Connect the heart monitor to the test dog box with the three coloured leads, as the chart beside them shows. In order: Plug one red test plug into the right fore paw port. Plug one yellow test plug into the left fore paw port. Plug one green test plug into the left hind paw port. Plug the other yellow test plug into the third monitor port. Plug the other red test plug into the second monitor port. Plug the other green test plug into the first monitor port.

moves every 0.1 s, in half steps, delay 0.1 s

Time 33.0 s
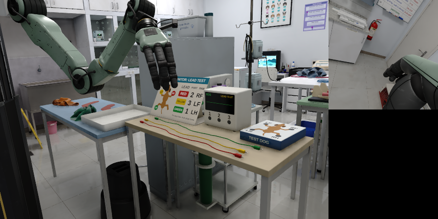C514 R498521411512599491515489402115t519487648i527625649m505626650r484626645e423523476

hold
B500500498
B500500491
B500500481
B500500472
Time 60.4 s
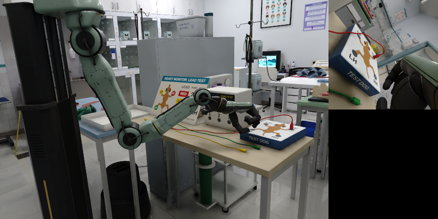C514 R585587486547581466586466538009t522536629i524577631m508553589r487548580e457584485

R460510491467480498500
R464516491467480498500
R469526492469482498500
R473532492474484499500
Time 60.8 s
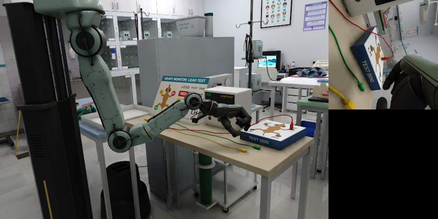C514 R576590483555569454577478560009t522536629i524577631m508553589r487548580e444588484

R485536494480486501500
R496534499486492500500
R500522500
hold
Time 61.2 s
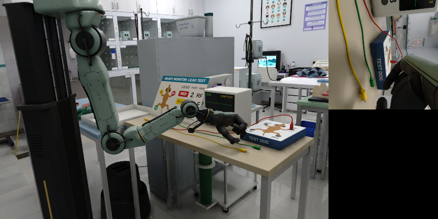C514 R574596483559564450573486567009t522536629i524577631m508553589r487548580e439588483

R500500500
R500500500500498500500
hold
R500500500500500500500
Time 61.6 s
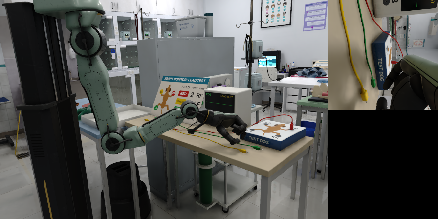C514 R574597483559564450572486568009t522536629i524577631m508553589r487548580e439588483

hold
R500502500
R502510498500502500500
R504522497500504500500
R504534499500506500500
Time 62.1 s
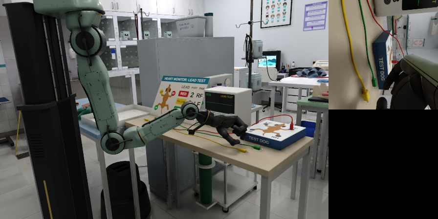C514 R575598482558564450573486567009t522536629i524577631m508553589r487548580e439588483

R504538497500506500500
R502536500500504500500
R500528500i500498500
R500518500t500504500i500495500
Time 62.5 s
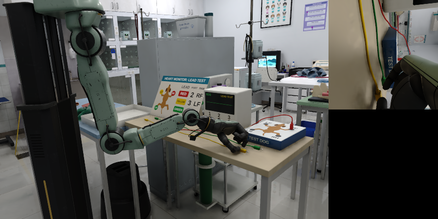C514 R575606482556564448576486564009t522536629i524577631m508553589r487548580e438588484

R500510500
R500504500i500495500
Ri501495500
Rt501501500i501495500
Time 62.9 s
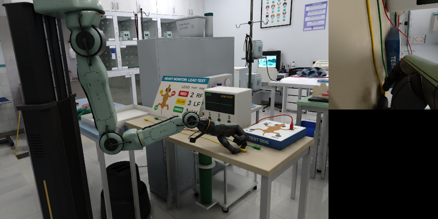C514 R575608482557564447576486564003t521540629i524571631m508553589r487548580e437588484

Rt501499500i500499500
Rt502506497i501494496m500500498r500500498
Rt503514493i503487492m500499496r500500496
Rt504520489i504482488
Rt503518490i503483489m500500496r500500496
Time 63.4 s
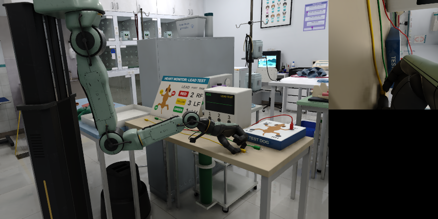C514 R575608482557564448576486564000t522541628i525568630m508553588r487549578e438588484

Rt503520490i502481489m500500496r500500497
Rt503516493i503484492m500500496r500500497
R500498500t502512495i502488494m500500496r500501497
R502490498502502500500t503508496i502491495m500500496r500501497
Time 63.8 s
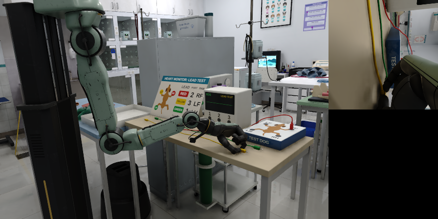C514 R575608482556564448576486564000t521541628i524568631m508552582r487549573e437588484

R502480500m500500496r500501497
R504466503506504501500m500500497r500501497
R507458507513506504500
R514454512519508504500t501510496i501490495m500501498r500501498
